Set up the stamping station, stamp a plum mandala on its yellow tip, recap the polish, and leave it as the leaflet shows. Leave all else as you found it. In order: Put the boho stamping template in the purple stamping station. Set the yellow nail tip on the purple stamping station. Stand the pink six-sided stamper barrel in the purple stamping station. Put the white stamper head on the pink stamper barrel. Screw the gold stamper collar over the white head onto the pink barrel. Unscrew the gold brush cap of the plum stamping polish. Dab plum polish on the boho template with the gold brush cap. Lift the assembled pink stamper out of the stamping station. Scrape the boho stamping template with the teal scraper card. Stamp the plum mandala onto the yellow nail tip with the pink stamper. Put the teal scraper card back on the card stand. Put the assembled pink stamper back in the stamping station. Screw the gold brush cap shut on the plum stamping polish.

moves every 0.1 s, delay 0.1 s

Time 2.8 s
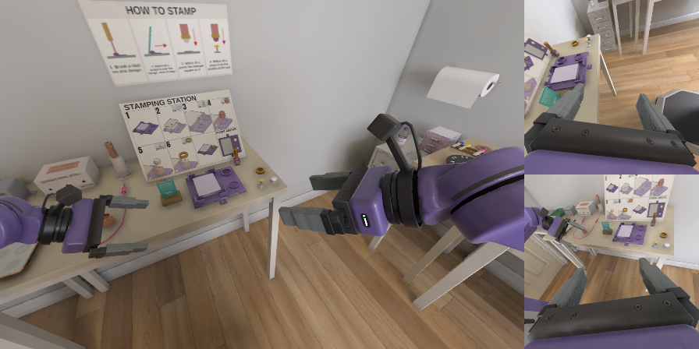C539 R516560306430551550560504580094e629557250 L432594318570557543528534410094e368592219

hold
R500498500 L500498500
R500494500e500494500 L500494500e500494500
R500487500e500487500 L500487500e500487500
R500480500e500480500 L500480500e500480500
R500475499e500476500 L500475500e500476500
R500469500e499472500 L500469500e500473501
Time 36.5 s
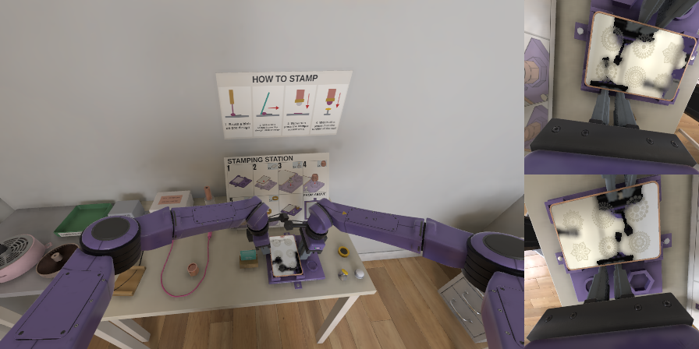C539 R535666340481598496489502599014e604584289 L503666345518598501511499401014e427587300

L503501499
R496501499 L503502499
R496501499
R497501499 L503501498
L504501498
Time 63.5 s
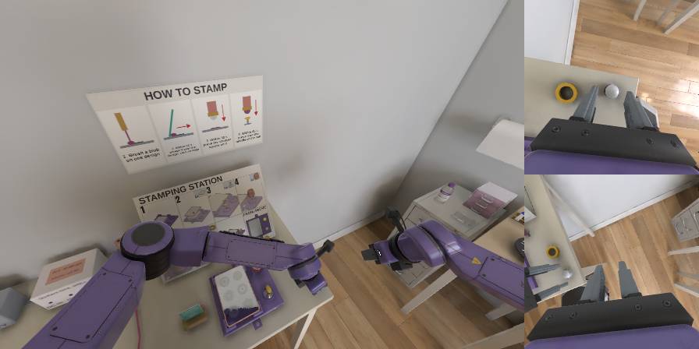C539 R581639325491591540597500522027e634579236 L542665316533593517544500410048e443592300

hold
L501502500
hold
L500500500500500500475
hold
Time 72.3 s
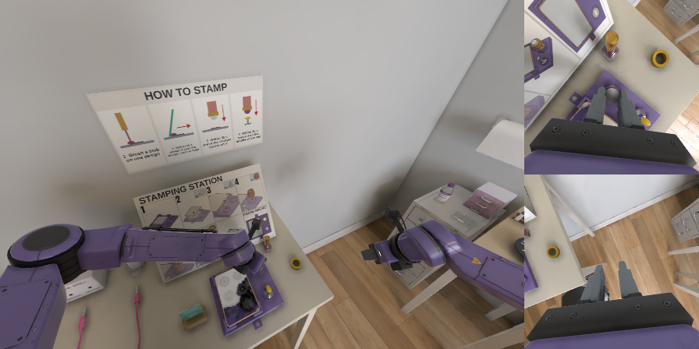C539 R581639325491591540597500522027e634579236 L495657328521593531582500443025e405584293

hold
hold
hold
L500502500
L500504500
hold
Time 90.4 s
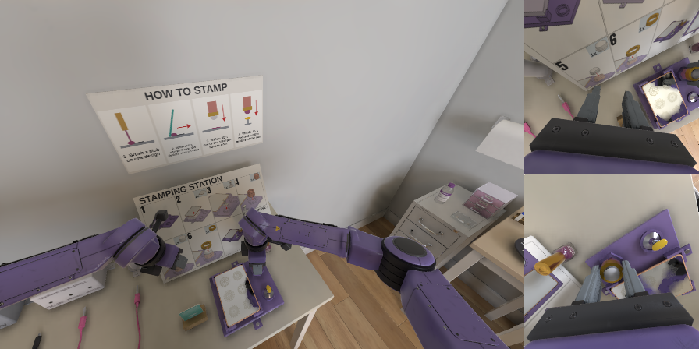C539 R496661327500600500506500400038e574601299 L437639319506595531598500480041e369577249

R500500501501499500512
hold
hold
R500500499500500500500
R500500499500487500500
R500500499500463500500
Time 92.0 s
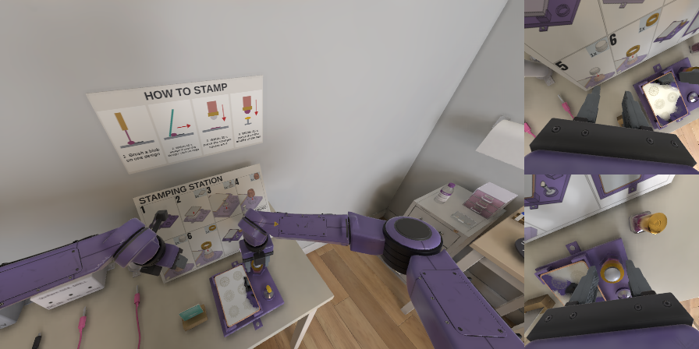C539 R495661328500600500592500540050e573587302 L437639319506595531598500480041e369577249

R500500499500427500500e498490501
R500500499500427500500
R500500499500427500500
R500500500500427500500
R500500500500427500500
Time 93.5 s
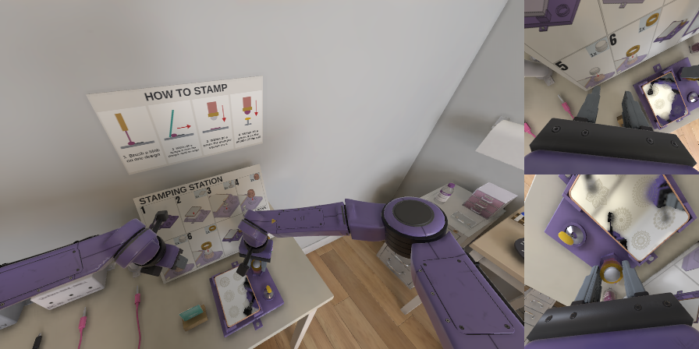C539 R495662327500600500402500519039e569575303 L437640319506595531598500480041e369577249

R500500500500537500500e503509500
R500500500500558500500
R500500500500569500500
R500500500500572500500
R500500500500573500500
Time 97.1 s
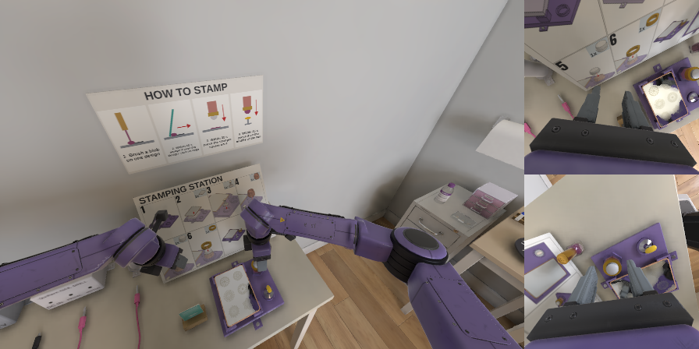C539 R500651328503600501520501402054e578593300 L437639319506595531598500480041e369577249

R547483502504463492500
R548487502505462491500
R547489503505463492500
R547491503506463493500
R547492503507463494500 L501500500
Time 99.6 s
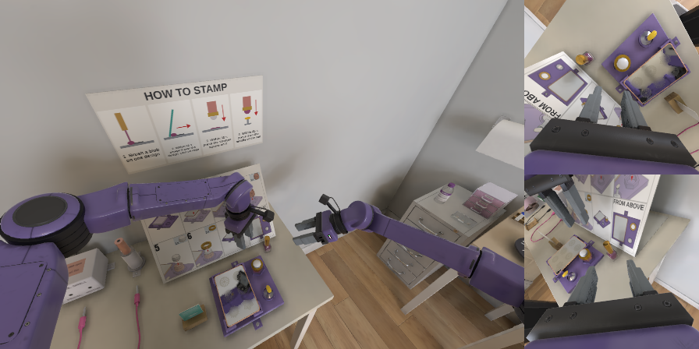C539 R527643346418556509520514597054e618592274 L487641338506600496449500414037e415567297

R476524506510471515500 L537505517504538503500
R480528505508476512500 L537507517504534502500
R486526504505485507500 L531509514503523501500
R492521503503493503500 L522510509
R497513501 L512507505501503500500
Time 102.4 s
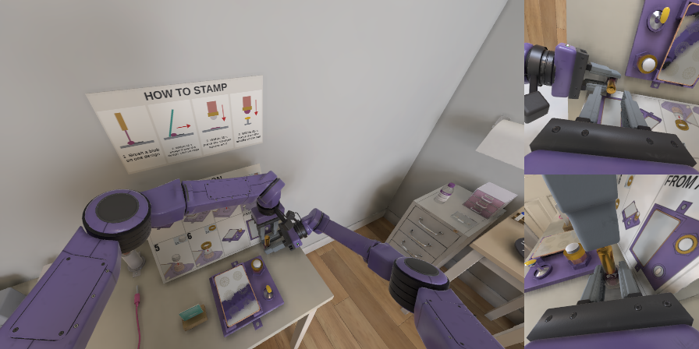C539 R501666347411537473471500596027e583611292 L504646348500600500411500455037e437570301

hold
R500500499500500500492
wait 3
L500502500500503500500
L500504500500507500500
L500509500500513500500
L501512500500518500500
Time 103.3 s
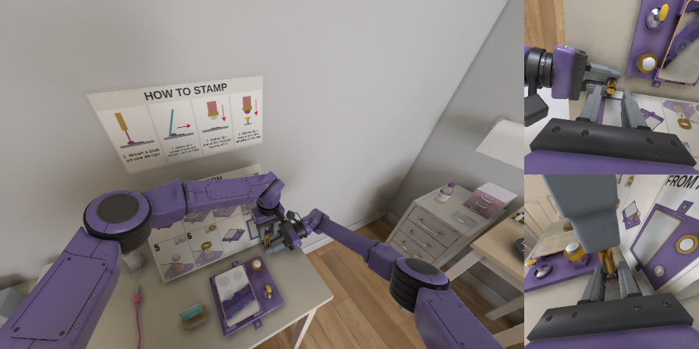C539 R501666347411538473471500596027e583611292 L504647348500600500408500460037e437570301

L501517499500519500500
L501519499500516500500
L500519499500510500500
L500516500
L500511500
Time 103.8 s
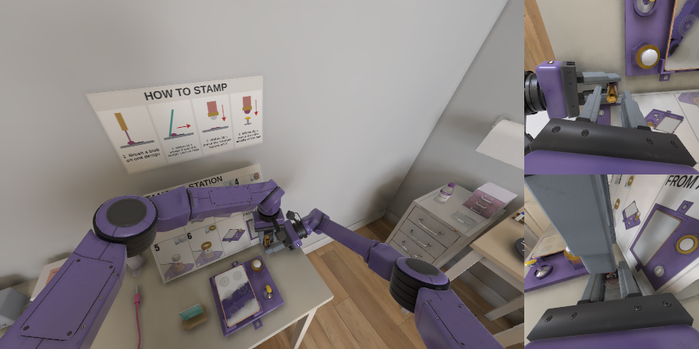C539 R501666347411538473471500596027e583611292 L504654347500600500402500482037e439574301

L500506500500500500474
hold
L500501500
R499500500
L500501500500496500500
L500501500500476500493
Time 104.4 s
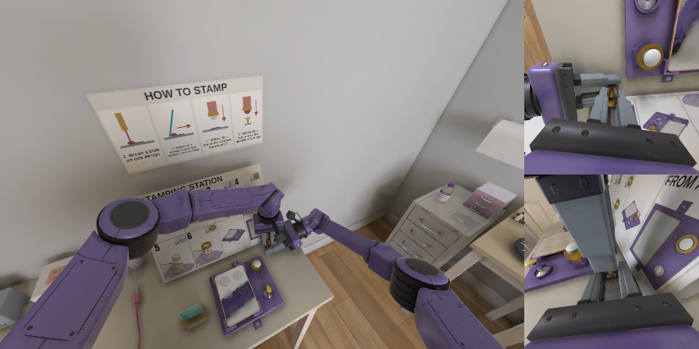C539 R501666347411537473471500596027e583611292 L504656347500600500402500482018e439575302

L500501500500453500500
L500501501500435500500
L500501501500429500500
L500501501500428500500e497509501
L500501500500428500500
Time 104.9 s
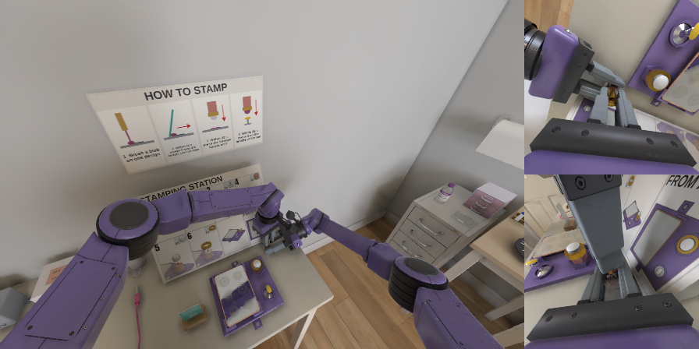C539 R501666347411537473471500596027e582611292 L504656347500600500432500426018e439576302

L500501500500429500500
L500501500500429500500
L500501500500429500500
L500501499500429500500
L500501499500429500500
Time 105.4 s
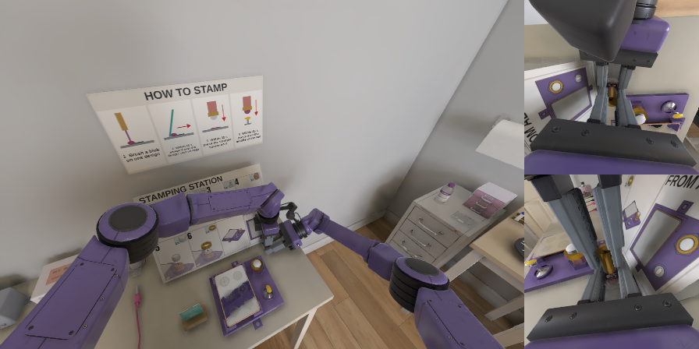C539 R501666347411538473471500596027e583611292 L504656348500600500533500405018e438579302

L500501499500429499500
L500501499500429499500
L500501499500429499500
L501501499499429500500
L501501499499429499500
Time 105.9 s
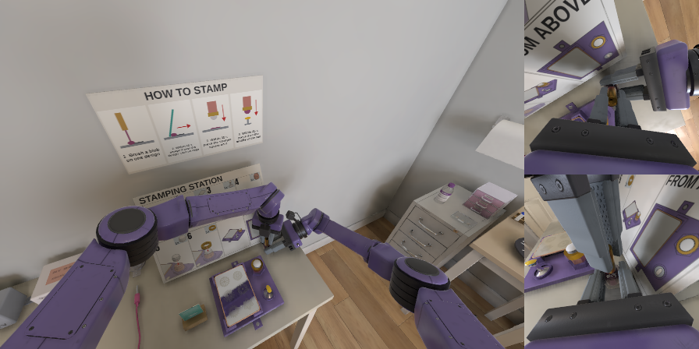C539 R501666347411538473471500596027e583611292 L504656348500600501599500483018e437581302

L501501499500429499500
L501501499500429499500
L501501499500429499500
L501501499500429499500
L501501500500429499500
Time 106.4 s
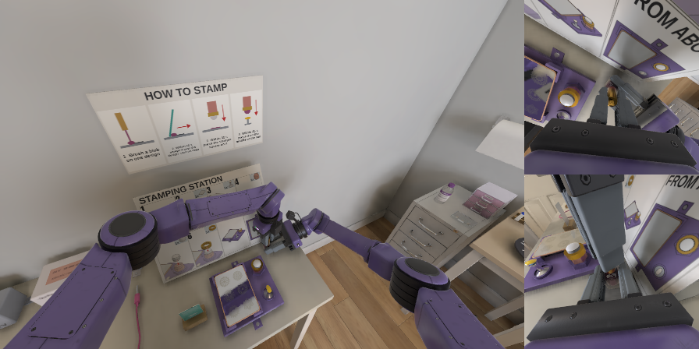C539 R501666347411538473471500596027e583611292 L504656348499600500562500578018e436585301

L501501500500433499500
L501501500500452499500
hold
L501501500500492500500
hold
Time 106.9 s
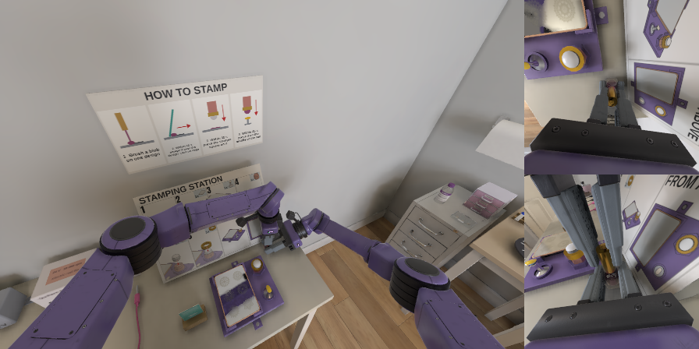C539 R501666347411538473471500596027e583611292 L504656348500600500483500599018e436588301

hold
L501501500500500500513
hold
hold
hold
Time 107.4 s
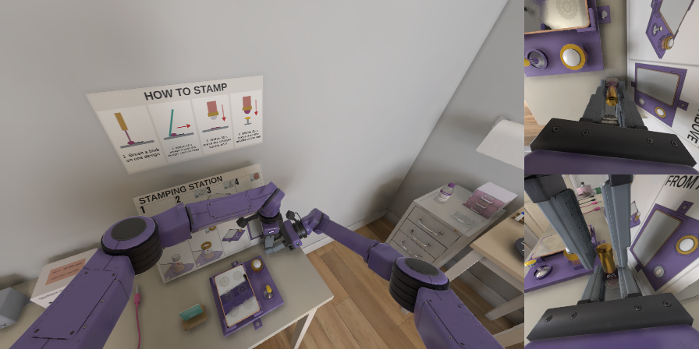C539 R501666347411537473471500596027e583611292 L504656347499600500482500598031e436588301

L500500500500504499500
L500500500500524499500
L500500500500547500500
L500499500500563500500
L500499499500569500500
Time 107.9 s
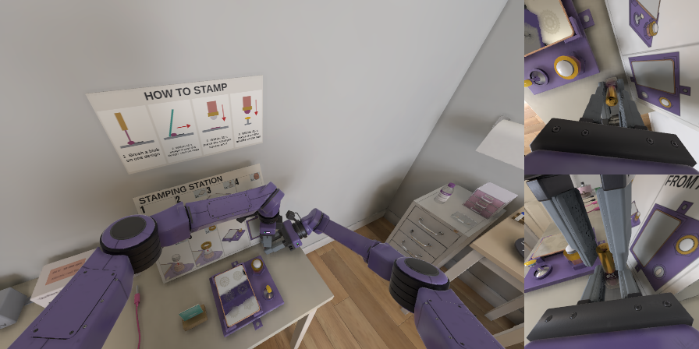C539 R501666347411538473471500596027e583611292 L504656348500600500516500599031e436587301

L500499500500570500500
L500500499500570500500
L500500500500570500500
L499500500500570500500
L500500500500570500500
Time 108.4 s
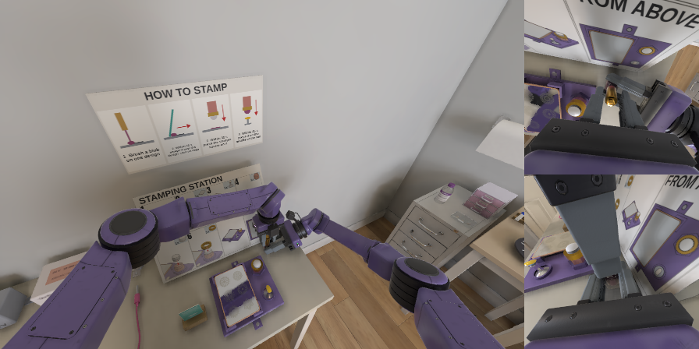C539 R501666347411538473471500596027e583611292 L504656347500600500594500534031e437583301

L500500500500570500500
L500500500500570500500
L500499500500571499500
L500499500500571500500
L500500500500571500500
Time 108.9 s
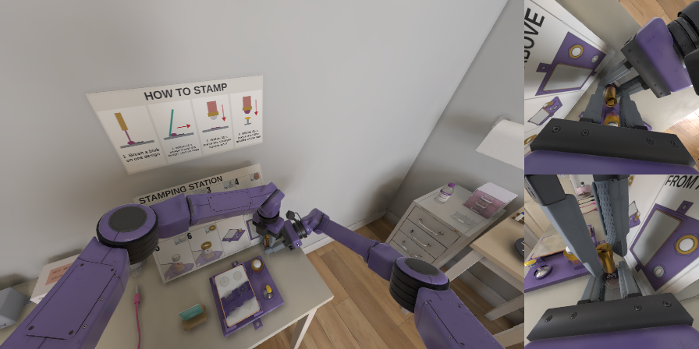C539 R501666347411537473471500596027e583611292 L504656347500600500575500434031e437579302

L500500500500570500500
L500500500499570500500
L500500500500570500500
L500500499500570500500
L500500500500570500500
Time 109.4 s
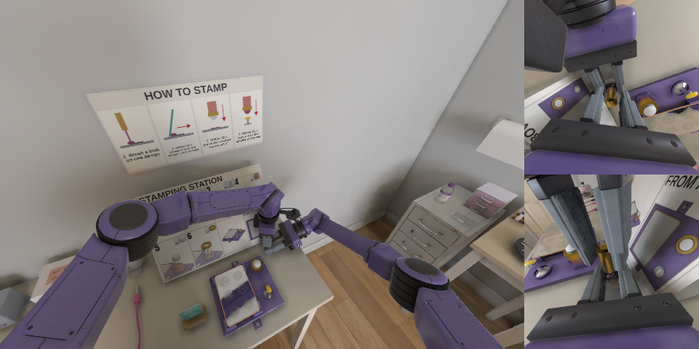C539 R501666347411538473471500596027e583611292 L504656347500600500478500403031e438577302

L500499500500570500500
L500500500500570500500
L500500500500567500500
L500500500500547500500
L500499500500524500500
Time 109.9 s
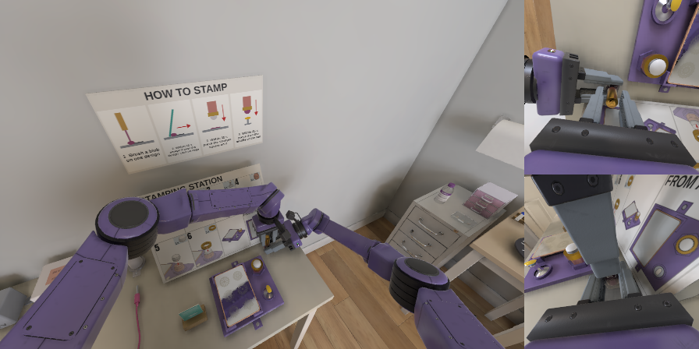C539 R501666347411538473471500596027e583611292 L504656347500600500404500470031e439575302

hold
hold
hold
L500500500500499500480
hold
hold
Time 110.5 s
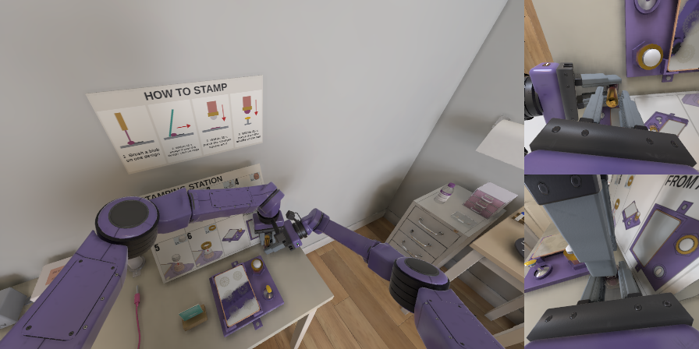C539 R501666347411538473471500596027e583611292 L504656347500600500402500482025e439575302

hold
L500500500500487500500
L500500500500463500493
L500500500500441500500e497506500
L500500500500430500500
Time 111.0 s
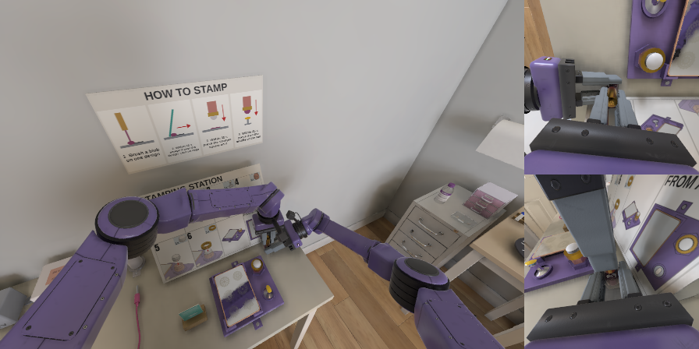C539 R501666347411537473471500596027e583611292 L504656347500600500406500467018e439575302

L500500500500427500500
L500500500500427500500
L500500500499426500500
L500500500499426500500
L500500499500426499500
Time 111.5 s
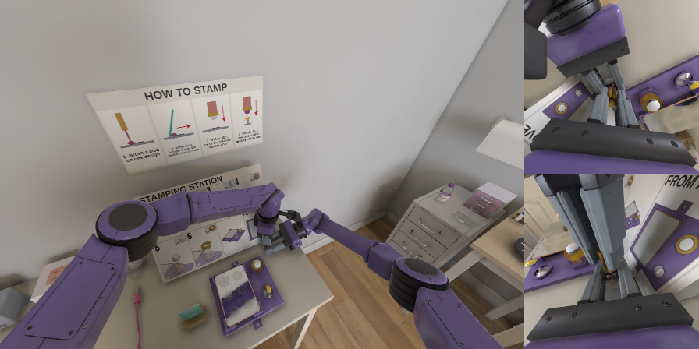C539 R501666347411537473471500596027e582611292 L504656348500600501486500401018e438577302

L500500499500427499500
L500500499500427499500
L500500499499426499500
L501500499499426499500
L501500499500426499500
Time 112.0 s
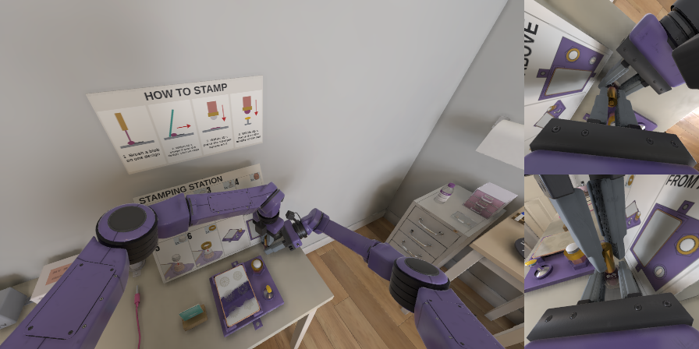C539 R501666347412538473471500596027e583611292 L504656348500600501583501444018e437580302

L501500499500426499500
L501500499500426499500
L501500499500427499500e497512499
L501500499500427499500
L501500499500427499500
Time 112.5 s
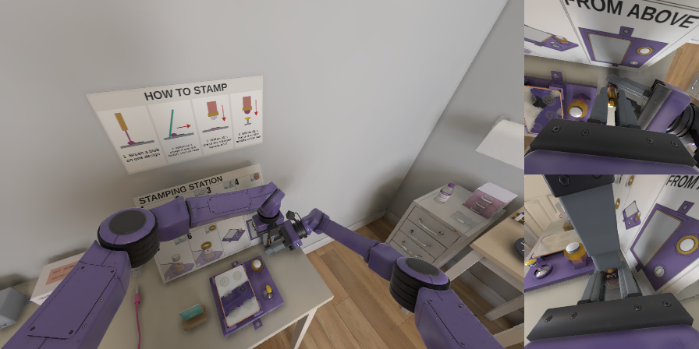C539 R501666347411538473471499596027e583611292 L504656348499600500586501551018e437583301

L501500499500426499500
L501500500500439499500
L501500500500463499500
hold
hold
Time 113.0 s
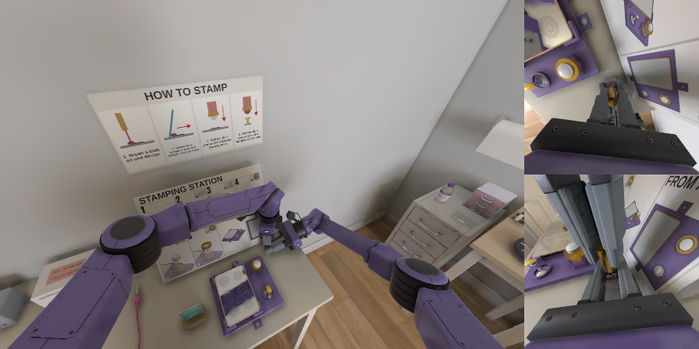C539 R501666347411538473471499596027e583611292 L504655348499600500507500600018e436587301

hold
L501500500501484500500
L501500500501470500500
L501498500500471500500
L501496500500483499500
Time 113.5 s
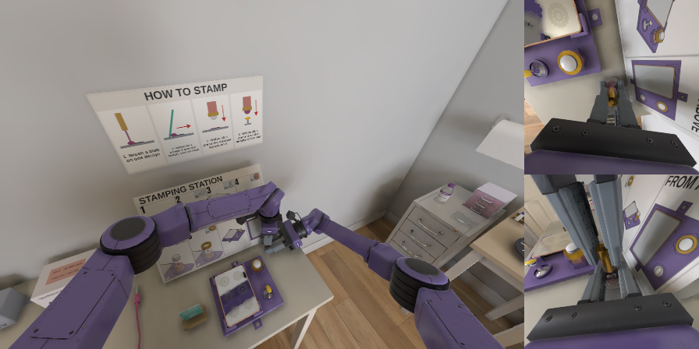C539 R501666347411538473471499596027e583611292 L504655348499600500488500599018e436588301

hold
L500497500
hold
hold
hold
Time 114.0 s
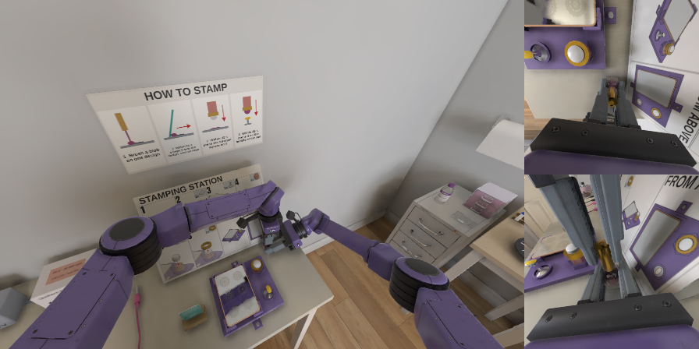C539 R501666347411537473471500596027e583611292 L504654347500600500474500596018e435588301

hold
hold
hold
hold
hold
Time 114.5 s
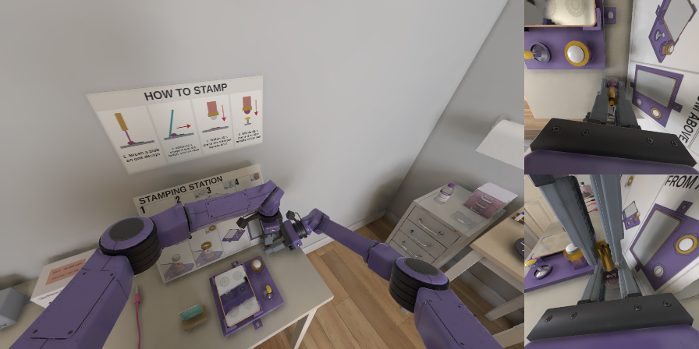C539 R501666347411537473471500596027e583611292 L504654347500600500474500596018e435588301

hold
L501492500
L501483499
L500469499
L497462495500502500500
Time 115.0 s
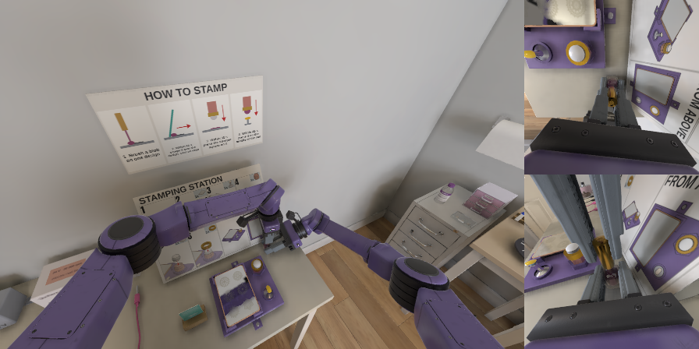C539 R501666347411537473471500596027e583611292 L504652347500600500474500597018e435587301

L487463484500510500500
L477473468500519501500
L467484456500527501500
L463492450499530501500
L462498448499531500500
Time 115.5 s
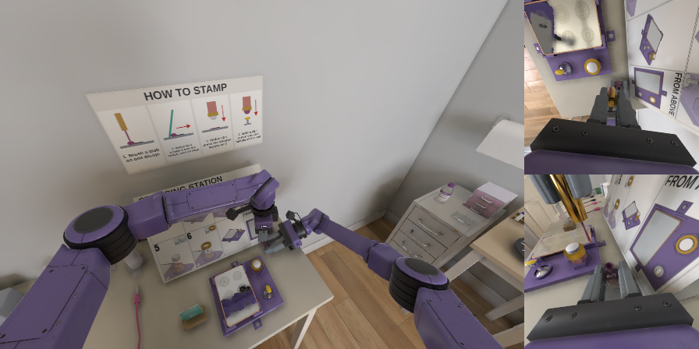C539 R501666347411537473471500596027e582611292 L498639339500600501492499600018e423579300

L463503448498531501500
L463507448499531501500
L464511450499530501500
L467517454499526500500
L472521461499519500500
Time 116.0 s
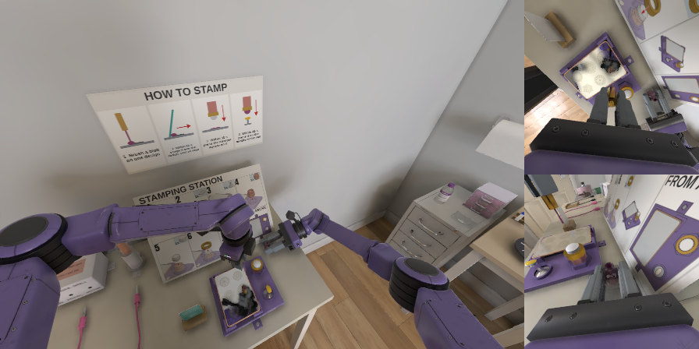C539 R501666347411537473471500596027e582611292 L482640316500600501538499593018e402577292

L481522474499511500500
L490518486
L497512495
hold
L500502500
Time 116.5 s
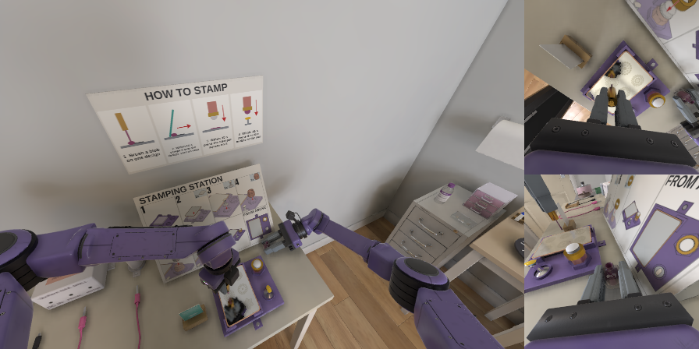C539 R501666347411538473471500596027e583611292 L474648305500600500554500584018e394579286

hold
hold
hold
hold
hold
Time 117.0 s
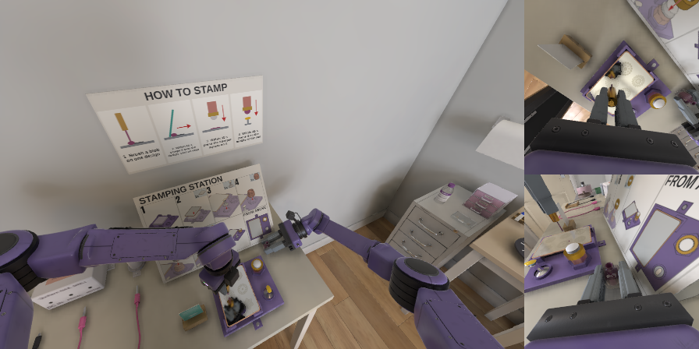C539 R501666347411538473471500596027e583611292 L474648305500600500554500584018e394580286

hold
hold
L500503500
L500507501
L500509501
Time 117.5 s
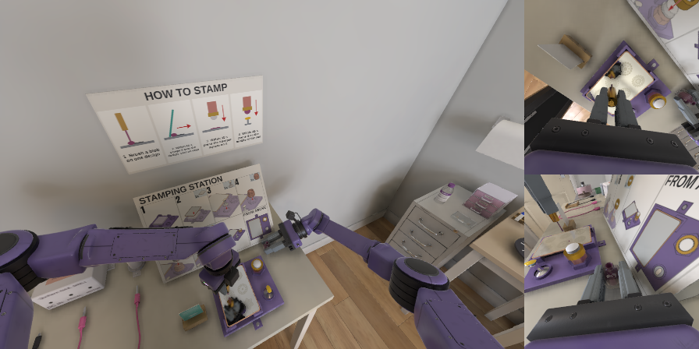C539 R501666347411538473471500596027e583611292 L474648305500600500553500584018e394580286

L499509501
L500507500
L500506500
hold
hold
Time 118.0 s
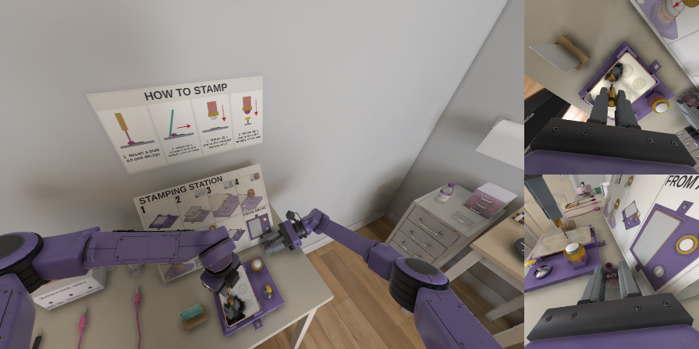C539 R501666347411538473471500596027e583611292 L474652306500600500553500585018e394581286

L500499500
L500496500
L500492500
L500490499
hold
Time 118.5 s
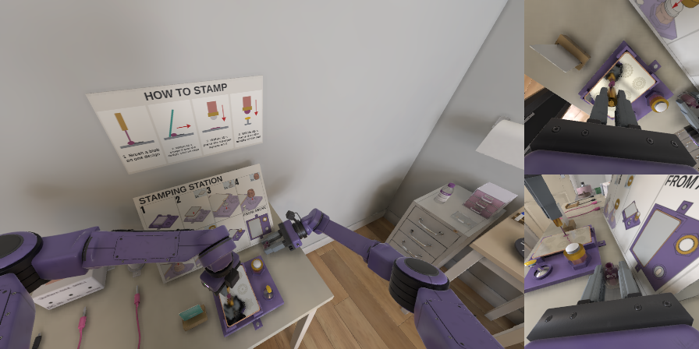C539 R501666347411537473471500596027e583611292 L474651306500600500553500585018e394581286

hold
L500499500
hold
hold
hold
